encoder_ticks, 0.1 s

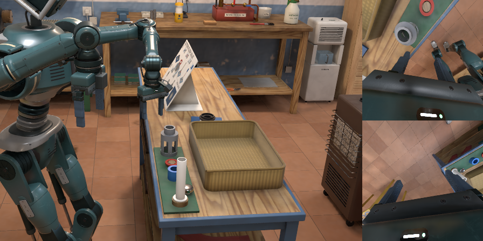R joints 124 69 -98 94 -76 113 -153, 410 -405 418, 0 0 -100, 0 100 0, 110. L joints 97 40 -104 112 -90 79 29, 413 147 188, 1 1 -100, -67 -74 -1, 63. Torso joints 476. Base. Camera 886 -1409 899, -20 89 -41, 97 24 4
3461,2834,938,3115,1187,3338,306,110,3146,2508,860,3323,1027,2950,2379,63,476,0,0,2048

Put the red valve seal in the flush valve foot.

3463,2834,939,3117,1188,3340,309,110,3147,2510,860,3325,1027,2950,2379,63,476,48,-24,2040
